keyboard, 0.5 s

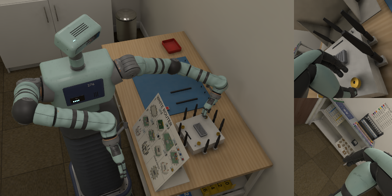R -85 1056 577, 0 100 0, 38 0 -93, 81, tips 13 -10 103, 18 89 104, 3 90 105. L 385 1317 1065, 7 100 -7, 64 0 77, 33, tips 12 -17 104, 18 -62 106, 3 -62 105. Base. Camera 1405, 2 74 67, 100 -2 0

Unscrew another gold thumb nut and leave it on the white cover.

L> f23 x1
